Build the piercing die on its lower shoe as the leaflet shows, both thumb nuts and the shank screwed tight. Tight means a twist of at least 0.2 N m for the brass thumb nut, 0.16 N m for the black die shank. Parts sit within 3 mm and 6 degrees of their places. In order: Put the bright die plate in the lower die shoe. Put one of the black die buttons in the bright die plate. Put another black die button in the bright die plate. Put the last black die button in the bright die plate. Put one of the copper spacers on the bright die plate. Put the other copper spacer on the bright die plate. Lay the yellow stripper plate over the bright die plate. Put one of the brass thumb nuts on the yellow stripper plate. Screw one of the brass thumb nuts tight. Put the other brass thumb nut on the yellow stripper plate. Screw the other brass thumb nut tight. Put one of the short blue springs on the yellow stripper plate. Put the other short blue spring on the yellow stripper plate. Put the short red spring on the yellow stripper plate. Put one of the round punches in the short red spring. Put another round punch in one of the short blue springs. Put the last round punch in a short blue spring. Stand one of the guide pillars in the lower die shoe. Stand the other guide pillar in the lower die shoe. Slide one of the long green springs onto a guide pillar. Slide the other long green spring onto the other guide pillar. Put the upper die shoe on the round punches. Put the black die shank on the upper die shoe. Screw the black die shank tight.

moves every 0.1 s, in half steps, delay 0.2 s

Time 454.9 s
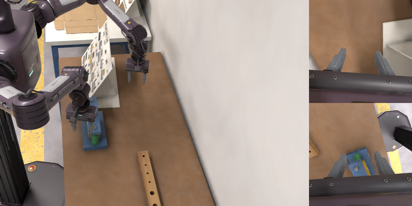C545 R448801497500600500400500508060e423707432 L501821600500600500400500508062e443721637

done
